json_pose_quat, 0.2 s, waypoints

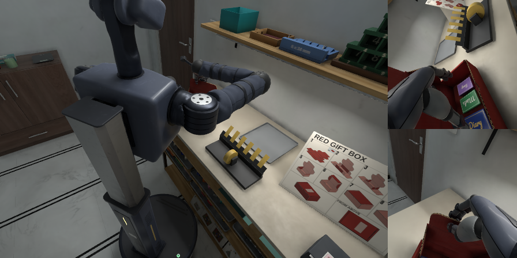R 594 16 259, 17 33 -93, 98 -13 13, 0, tips 14 46 122, 22 58 124, 5 58 124, -10 43 56, -22 41 51. L 495 -1 115, 24 -12 -96, -1 99 -13, 96, tips 15 12 123, 24 -106 124, 6 -107 125, -10 -40 66, -22 -39 59. Base. Camera -355 -392 807, 68 30 -67, 42 -91 2
{"right": {"position": [0.594, 0.016, 0.259], "rotation": [0.066, -0.730, -0.658, -0.175], "gripper": 0.000, "thumb": [0.014, 0.046, 0.122], "index": [0.022, 0.058, 0.124], "middle": [0.005, 0.058, 0.124], "ring": [-0.010, 0.043, 0.056], "little": [-0.022, 0.041, 0.051]}, "left": {"position": [0.495, -0.001, 0.115], "rotation": [0.121, -0.011, 0.991, -0.064], "gripper": 0.096, "thumb": [0.015, 0.012, 0.123], "index": [0.024, -0.106, 0.124], "middle": [0.006, -0.107, 0.125], "ring": [-0.010, -0.040, 0.066], "little": [-0.022, -0.039, 0.059]}, "base": [0.000, 0.000, 0.000]}

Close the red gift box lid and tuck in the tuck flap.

{"right": {"position": [0.595, 0.015, 0.257], "rotation": [0.067, -0.730, -0.658, -0.173], "thumb": [0.017, 0.072, 0.107], "index": [0.020, 0.041, 0.117], "middle": [0.006, 0.044, 0.117], "ring": [-0.010, 0.044, 0.055], "little": [-0.021, 0.041, 0.051]}, "left": {"position": [0.521, -0.017, 0.079], "rotation": [0.151, 0.029, 0.987, -0.041], "index": [0.023, -0.107, 0.124], "little": [-0.021, -0.040, 0.059]}}
